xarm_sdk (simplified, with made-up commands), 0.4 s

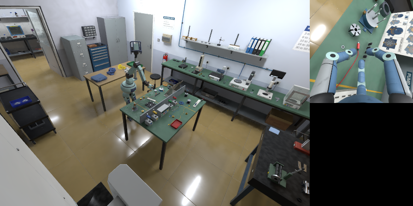R 475 150 145, 17 69 -70, 97 2 25, 29, tips 0 -22 146, 19 11 147, -19 11 147. Base. Camera 1948 -1633 1551, -49 63 -61, 76 64 5
arm.set_servo_cartesian([475.4, 150.0, 144.6, 160.3, -41.6, 104.7])
arm.set_gripper_position(171)
arm.move_thumb(0.0, -22.1, 146.4)
arm.move_index(19.3, 11.3, 146.9)
arm.move_middle(-19.4, 11.4, 146.9)
base.move(0.0, 0.0, 0.0)

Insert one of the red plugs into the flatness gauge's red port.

arm.set_servo_cartesian([503.7, 184.8, 76.6, 159.2, -34.0, 113.7])
arm.move_thumb(0.0, -22.4, 146.5)
arm.move_index(19.6, 11.6, 147.0)
arm.move_middle(-19.6, 11.6, 147.0)
base.move(-0.1, 0.0, 0.0)
